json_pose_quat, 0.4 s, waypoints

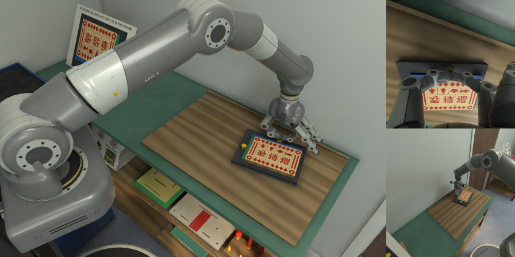R 765 21 47, 3 -4 -100, 57 -82 5, 0, tips 0 -12 157, 30 124 157, 0 8 160, -30 123 158. Camera 124 -485 805, 36 64 -68, 87 -49 0
{"arm": {"position": [0.765, 0.021, 0.047], "rotation": [0.023, 0.954, 0.298, 0.008], "gripper": 0.000, "thumb": [0.000, -0.012, 0.157], "index": [0.030, 0.124, 0.157], "middle": [0.000, 0.008, 0.160], "ring": [-0.030, 0.123, 0.158]}}

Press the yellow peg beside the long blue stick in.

{"arm": {"position": [0.764, 0.021, 0.033], "thumb": [0.000, -0.009, 0.156], "index": [0.030, 0.116, 0.165], "middle": [0.000, 0.003, 0.158], "ring": [-0.030, 0.110, 0.168]}}
